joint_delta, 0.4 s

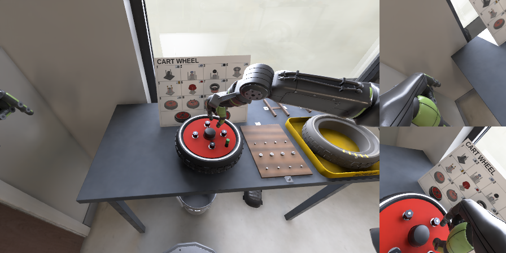R joints 97 47 -92 112 71 -63 44, 500 -123 144, -1 -1 -100, 90 44 -1, 14, tips 15 26 124, 15 68 125, 6 44 74, -10 40 66, -21 40 59. L joints 109 90 -80 116 -94 83 -154, 402 411 251, -1 0 -100, -100 0 1, 72, tips 16 12 123, 15 -105 124, 6 -44 74, -10 -40 66, -21 -39 59. Torso joints 349. Base. Head -4 45. Camera 103 -4 520, 71 -5 -71, -7 -100 0

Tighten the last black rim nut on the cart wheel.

R482466497416586571305499t500500500i500500500m500500500r500500499l501500500 L499501499501500499500499t500500500i499500500m500500500r500500500l500500500 T501 B500500500
